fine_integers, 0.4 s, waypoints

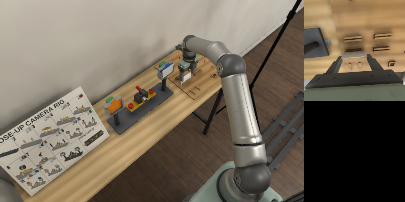R 601 -323 70, -8 0 -100, -2 -100 0, 78. Base. Camera 88 425 1060, 42 -39 -82, -67 -74 1
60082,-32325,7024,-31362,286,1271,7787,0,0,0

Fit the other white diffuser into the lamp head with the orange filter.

60169,-32297,9608,-31368,284,1323,7005,0,-4,0
